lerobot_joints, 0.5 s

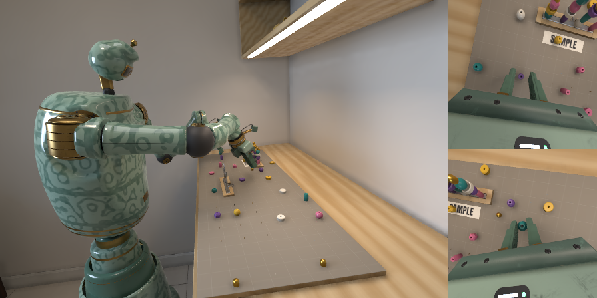R joints 92 -1 -88 74 -146 84 29, 586 107 68, 44 21 -87, 43 -90 0, 19. L joints 19 35 14 127 91 -138 -114, 463 394 67, 48 2 -88, 4 -100 0, 28. Torso joints 273. Base. Camera 443 -843 391, 3 97 -25, 100 -5 -8
{"right_j1.pos": 91.8, "right_j2.pos": -1.0, "right_j3.pos": -88.3, "right_j4.pos": 74.0, "right_j5.pos": -145.9, "right_j6.pos": 84.3, "right_j7.pos": 29.3, "right_grip.pos": 17, "left_j1.pos": 19.0, "left_j2.pos": 34.7, "left_j3.pos": 14.2, "left_j4.pos": 127.2, "left_j5.pos": 90.7, "left_j6.pos": -138.4, "left_j7.pos": -114.3, "left_grip.pos": 25, "t1.pos": 273.5, "forward.pos": 0.0, "left.pos": 0.0, "turn_left.pos": 0.0}

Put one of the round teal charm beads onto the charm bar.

{"right_j1.pos": 105.3, "right_j2.pos": -1.1, "right_j3.pos": -98.1, "right_j4.pos": 97.9, "right_j5.pos": -145.6, "right_j6.pos": 100.1, "right_j7.pos": 65.3, "right_grip.pos": 13, "left_j1.pos": 18.8, "left_j2.pos": 34.1, "left_j3.pos": 14.2, "left_j4.pos": 127.0, "left_j5.pos": 90.0, "left_j6.pos": -138.3, "left_j7.pos": -115.0, "left_grip.pos": 25, "t1.pos": 275.5, "forward.pos": 0.0, "left.pos": -0.1, "turn_left.pos": 0.0}
